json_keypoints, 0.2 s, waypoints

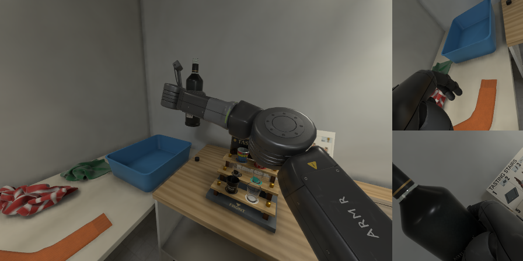R 768 -200 401, 98 -7 -18, -7 -100 0, 58, tips 14 11 124, 20 83 125, 3 84 125, -13 87 122, -28 99 105. L 402 297 234, 8 -3 -100, -96 26 -9, 60, tips 15 -9 124, 24 -84 125, 6 -84 125, -10 -41 66, -22 -39 60. Base. Head -17 11. Camera 155 -26 455, 90 -29 -32, -29 -96 4
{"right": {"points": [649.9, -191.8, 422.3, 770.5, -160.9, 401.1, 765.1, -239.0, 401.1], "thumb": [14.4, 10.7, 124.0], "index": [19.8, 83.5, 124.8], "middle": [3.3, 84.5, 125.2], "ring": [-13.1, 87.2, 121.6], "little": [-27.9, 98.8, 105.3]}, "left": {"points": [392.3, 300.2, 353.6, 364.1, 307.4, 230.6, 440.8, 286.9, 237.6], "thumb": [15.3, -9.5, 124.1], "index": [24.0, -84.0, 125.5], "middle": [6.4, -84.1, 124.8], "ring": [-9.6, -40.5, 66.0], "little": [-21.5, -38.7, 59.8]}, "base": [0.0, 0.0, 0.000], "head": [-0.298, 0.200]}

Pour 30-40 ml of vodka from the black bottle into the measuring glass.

{"right": {"points": [647.0, -192.3, 425.7, 767.1, -168.7, 404.2, 762.6, -232.3, 404.3], "thumb": [18.4, 45.5, 117.0], "index": [20.2, 62.5, 122.3], "middle": [4.0, 72.9, 123.2], "ring": [-12.4, 80.6, 121.3], "little": [-27.9, 99.3, 105.2]}, "left": {"points": [390.1, 300.5, 354.4, 361.9, 307.8, 231.2, 439.0, 287.2, 238.5], "index": [24.0, -84.2, 125.5], "middle": [6.3, -84.3, 124.8], "ring": [-9.6, -40.6, 65.5], "little": [-21.3, -38.7, 59.8]}, "base": [1.2, 1.1, -0.011]}
